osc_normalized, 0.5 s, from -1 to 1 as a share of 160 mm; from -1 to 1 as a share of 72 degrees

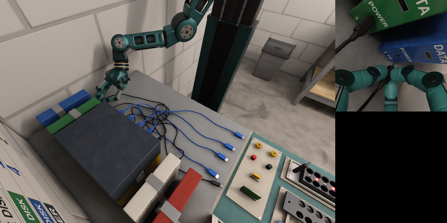R 551 -268 48, 72 -26 -64, 11 -87 48, 8, tips 0 -14 151, 7 4 149, -13 8 152. Base. Camera 779 236 542, -53 -36 -77, -59 81 3

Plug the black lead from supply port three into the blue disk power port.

[0.080, -0.004, -0.002, 0.000, 0.024, 0.000, 1.00, 0.000, 0.000, 0.000, 0.000, 0.000, 0.000, 0.000, 0.000, 0.000, 0.000, 0.000, 0.000]
